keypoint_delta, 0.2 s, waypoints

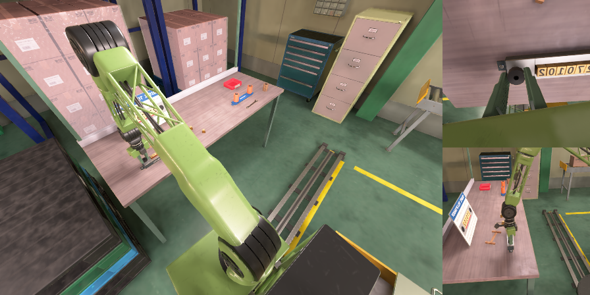R -472 839 669, 0 100 0, 56 0 83, 29. Base. Camera 886, 0 73 68, 100 0 0

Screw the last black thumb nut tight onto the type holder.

R500502500492499489508499512 B500500500
